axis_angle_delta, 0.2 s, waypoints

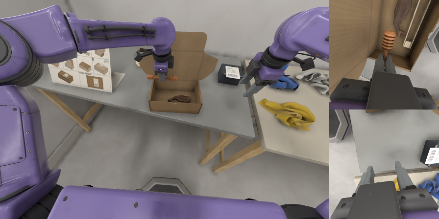R 488 -290 188, 17 0 -98, 98 0 17, 52. L 571 46 155, 26 2 -96, -96 0 -26, 7. Base. Head 4 53. Camera 124 5 498, 60 4 -80, 7 -100 0

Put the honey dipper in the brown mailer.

right position: 0.0 0.0 0.0; rotation: 0.96 0.25 0.10 0.1
left position: 2.3 -3.9 -3.9; rotation: -0.36 -0.93 -0.09 2.5; gripper: 0.0
base: 0.0 0.0 0.0
